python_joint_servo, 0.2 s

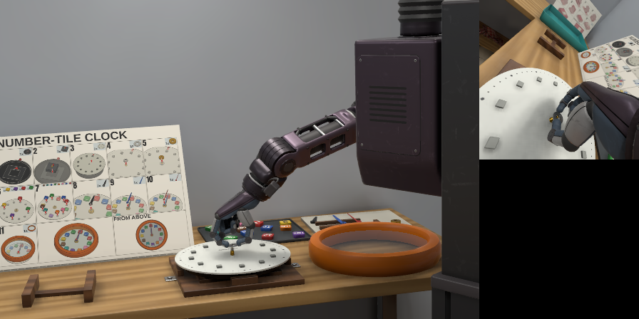R joints 75 32 -102 101 46 -45 47, 501 -3 834, -1 0 -100, 76 65 0, 7, tips 14 25 90, 16 51 93, 5 38 53, -9 36 47, -18 35 42. Torso joints 661. Base. Camera -662 994 1276, 74 -65 -17, -67 -74 -4
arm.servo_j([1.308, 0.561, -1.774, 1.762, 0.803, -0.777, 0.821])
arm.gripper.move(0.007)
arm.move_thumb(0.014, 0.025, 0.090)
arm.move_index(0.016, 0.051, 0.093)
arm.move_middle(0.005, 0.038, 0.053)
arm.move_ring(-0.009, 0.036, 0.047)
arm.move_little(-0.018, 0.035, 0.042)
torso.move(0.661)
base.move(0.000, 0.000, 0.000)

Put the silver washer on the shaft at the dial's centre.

arm.servo_j([1.278, 0.548, -1.776, 1.731, 0.783, -0.757, 0.819])
arm.gripper.move(0.000)
arm.move_thumb(0.014, 0.030, 0.087)
arm.move_index(0.017, 0.044, 0.089)
